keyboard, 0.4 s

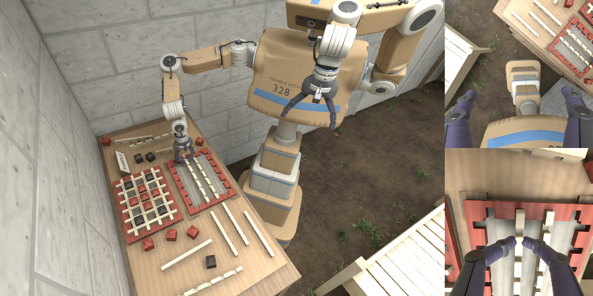R -168 861 725, 3 100 -2, 88 -1 47, 5, tips 0 -11 145, 0 11 145. L 271 448 548, 0 100 0, -93 0 37, 126, tips 0 75 146, 0 -74 147. Base. Camera 1718, 1 73 69, 100 -1 0

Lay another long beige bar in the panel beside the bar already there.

R> f6 s1 x5
